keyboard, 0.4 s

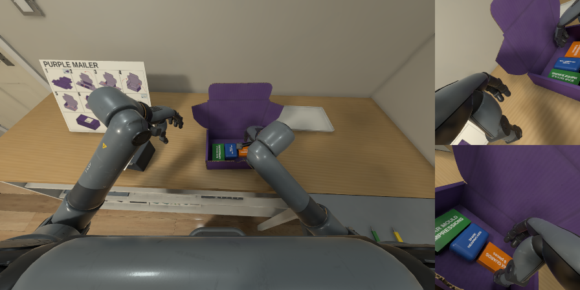R 130 489 336, -1 100 1, -1 -1 100, 58, tips 17 10 124, 27 84 125, 6 84 125, -16 84 122. L -165 402 339, 0 100 3, -40 2 -91, 62, tips 17 -8 124, 27 -86 125, 6 -86 125, -16 -87 121. Base. Head 0 55. Camera 540, 0 82 57, 100 0 0

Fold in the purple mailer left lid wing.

R> r11 x1
